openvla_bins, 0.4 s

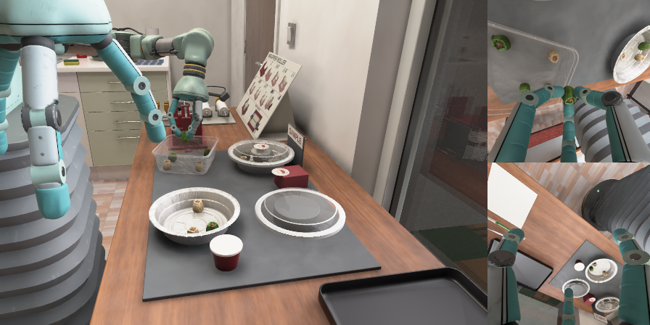R -146 -10 288, -2 91 41, -29 -40 87, 142, tips 0 -82 147, 71 41 147, -71 41 147. L -155 -79 906, -14 99 3, 67 12 -74, 18, tips 0 17 146, 15 -8 146, -15 -8 146. Base. Camera 425, 2 -91 -41

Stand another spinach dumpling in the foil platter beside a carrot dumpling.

128 128 128 128 128 128 255 128 128 128 128 128 128 128 128 128 137 163 50 129 158 142 6 128 128 128 128 128 128 128 128 128 128 128 128
